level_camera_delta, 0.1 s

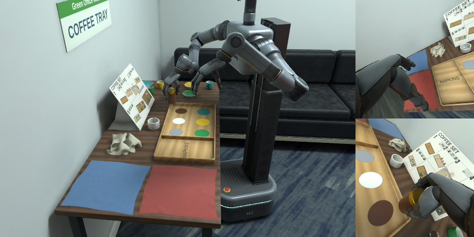R -53 751 1661, 0 100 0, -88 0 -47, 48, tips 17 14 124, 26 76 125, 6 80 124, -14 42 57. L 116 487 1133, 0 100 0, 98 0 20, 96, tips 17 13 122, 29 -106 123, 6 -107 125, -18 -107 121. Base. Camera 868, -1 49 87, 100 2 0

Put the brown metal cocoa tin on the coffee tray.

R530500485500500500485t502520497i499487498m500492499r500499500 B500500500
